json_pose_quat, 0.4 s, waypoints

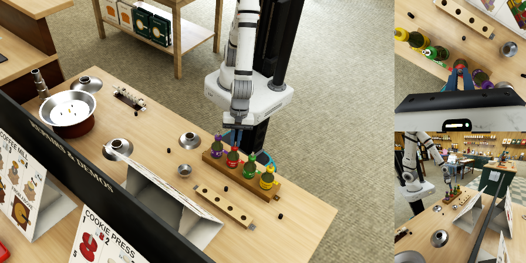R 356 294 162, 19 18 -96, 71 -70 1, 12. Camera 1032 822 1086, -47 -52 -72, -76 66 2
{"arm": {"position": [0.356, 0.294, 0.162], "rotation": [0.047, -0.914, -0.382, -0.124], "gripper": 0.012}}

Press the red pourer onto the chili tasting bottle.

{"arm": {"position": [0.356, 0.294, 0.163], "rotation": [0.045, -0.915, -0.382, -0.121], "gripper": 0.027}}
